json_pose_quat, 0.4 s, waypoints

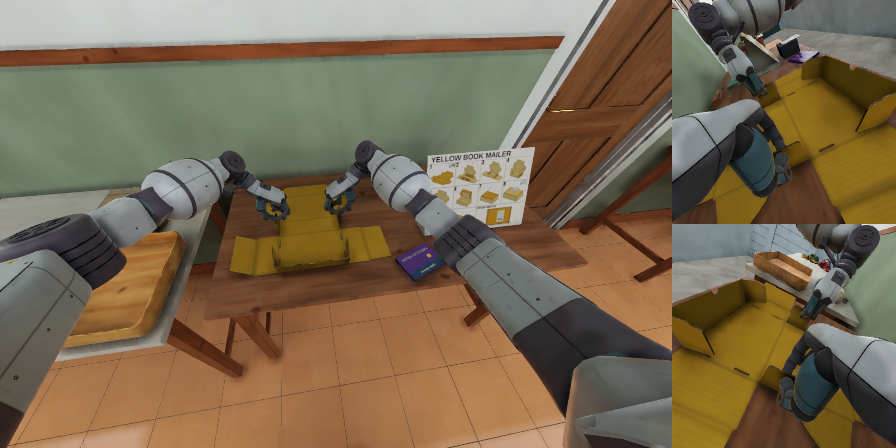R 818 -119 834, -14 1 -99, 0 100 1, 0, tips 23 46 133, 28 67 135, 9 55 79. L 817 123 834, -14 -1 -99, -1 100 -1, 0, tips 25 -47 133, 28 -66 135, 9 -55 79. Base. Head -9 47. Camera 185 -12 1460, 67 -10 -73, -15 -99 0
{"right": {"position": [0.818, -0.119, 0.834], "rotation": [0.071, -0.002, -0.997, -0.003], "gripper": 0.000, "thumb": [0.023, 0.046, 0.133], "index": [0.028, 0.067, 0.135], "middle": [0.009, 0.055, 0.079]}, "left": {"position": [0.817, 0.123, 0.834], "rotation": [0.070, 0.002, -0.998, 0.006], "gripper": 0.000, "thumb": [0.025, -0.047, 0.133], "index": [0.028, -0.066, 0.135], "middle": [0.009, -0.055, 0.079]}, "base": [0.000, 0.000, 0.000], "head": [-0.150, 0.822]}

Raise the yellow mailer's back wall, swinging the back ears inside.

{"right": {"position": [0.817, -0.120, 0.832], "rotation": [0.071, -0.002, -0.997, -0.002], "gripper": 0.003, "thumb": [0.024, 0.038, 0.133], "index": [0.027, 0.076, 0.135], "middle": [0.009, 0.055, 0.083]}, "left": {"position": [0.818, 0.125, 0.832], "rotation": [0.070, 0.003, -0.998, 0.003], "thumb": [0.027, -0.066, 0.121], "index": [0.032, -0.047, 0.122]}}
